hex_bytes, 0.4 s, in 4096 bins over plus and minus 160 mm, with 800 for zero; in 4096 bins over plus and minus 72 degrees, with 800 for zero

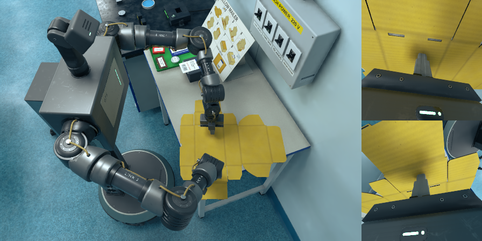R 63 1224 438, 3 97 24, -100 1 9, 0. L 95 1225 664, 6 99 -11, 99 -7 -10, 0. Base. Camera 2121, -5 86 51, 100 5 0

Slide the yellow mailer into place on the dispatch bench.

8EB88C7C88107F8867FFF72282181480B7F884FFFF800800800
